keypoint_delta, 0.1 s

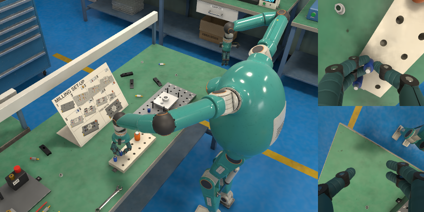R 439 1152 1765, -1 100 0, -4 0 -100, 56, tips 0 -37 145, 12 35 147, -12 35 146. L -180 1266 1075, -5 100 0, 99 5 -9, 7, tips 0 12 145, 12 -10 146, -12 -14 146. Base. Camera 1311, 1 66 75, 100 -1 0

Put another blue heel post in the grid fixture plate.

R500500500t500500500i500500500m500501500 L500488500493500501506500500t500489495i500508497m500509497 B500500500
